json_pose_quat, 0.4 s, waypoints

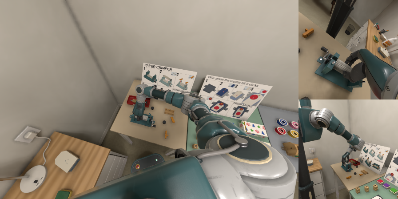R 426 -55 69, -1 1 -100, -85 52 1, 21, tips 15 28 124, 24 64 125, 6 64 125, -10 42 56, -22 42 51. Base. Head -17 57. Camera 120 -23 779, 52 -15 -84, -29 -96 0
{"arm": {"position": [0.426, -0.055, 0.069], "rotation": [0.003, 0.490, -0.872, -0.006], "gripper": 0.021, "thumb": [0.015, 0.028, 0.124], "index": [0.024, 0.064, 0.125], "middle": [0.006, 0.064, 0.125], "ring": [-0.010, 0.042, 0.056], "little": [-0.022, 0.042, 0.051]}, "base": [0.000, 0.000, 0.000], "head": [-0.294, 1.000]}

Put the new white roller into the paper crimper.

{"arm": {"position": [0.427, -0.054, 0.068], "gripper": 0.024, "thumb": [0.015, 0.027, 0.124], "index": [0.024, 0.065, 0.125], "middle": [0.006, 0.065, 0.125], "little": [-0.021, 0.042, 0.051]}}
